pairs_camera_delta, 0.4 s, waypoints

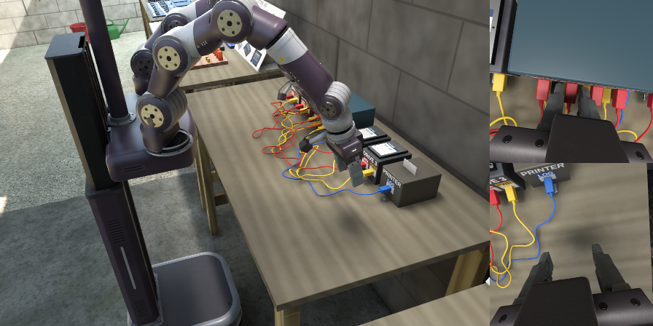R 266 26 987, 32 73 60, 30 52 -80, 60. L 261 -199 1416, 54 66 52, 25 46 -85, 24. Base. Camera 732, -6 -83 -55

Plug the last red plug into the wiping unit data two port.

R: position x=-2 y=+0 z=+0 rotation rx=+0.0 ry=+0.1 rz=-0.1 | L: position x=-11 y=-12 z=-8 rotation rx=+0.0 ry=-0.2 rz=+0.2 | base forward=+0 left=+0 turn_left=+0.0
